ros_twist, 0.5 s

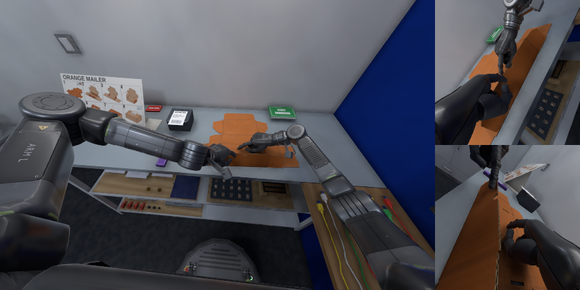R 550 -119 839, 7 31 -95, 21 93 32, 0, tips 33 78 95, 29 111 121, 5 40 64, -10 37 59, -22 38 54. L 411 16 905, 7 -5 -100, -83 54 -8, 0, tips 33 -78 95, 29 -116 119, 6 -40 64, -10 -38 59, -22 -38 55. Base. Head 5 47. Camera 82 7 1405, 66 6 -75, 9 -100 0

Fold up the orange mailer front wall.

right_twist: {linear: {x: -0.002, y: 0.004, z: 0.001}, angular: {x: 0.00, y: 0.00, z: 0.00}}
right_gripper: {position: 0.000}
right_thumb: {thumb_x: 0.000, thumb_y: 0.000, thumb_z: 0.000}
right_index: {index_x: 0.000, index_y: 0.000, index_z: -0.002}
right_middle: {middle_x: 0.000, middle_y: 0.000, middle_z: 0.000}
right_ring: {ring_x: 0.000, ring_y: 0.000, ring_z: 0.000}
right_little: {little_x: 0.000, little_y: 0.000, little_z: 0.000}
left_twist: {linear: {x: -0.075, y: 0.171, z: -0.046}, angular: {x: -0.01, y: -0.03, z: -0.02}}
left_gripper: {position: 0.000}
left_thumb: {thumb_x: 0.000, thumb_y: 0.000, thumb_z: 0.000}
left_index: {index_x: 0.003, index_y: 0.013, index_z: 0.005}
left_middle: {middle_x: 0.000, middle_y: 0.000, middle_z: 0.000}
left_ring: {ring_x: 0.000, ring_y: 0.000, ring_z: 0.000}
left_little: {little_x: 0.000, little_y: 0.000, little_z: 0.000}
cmd_vel: {linear: {x: 0.000, y: 0.000}, angular: {z: 0.000}}
head: {pan: 0.00, tilt: 0.00}
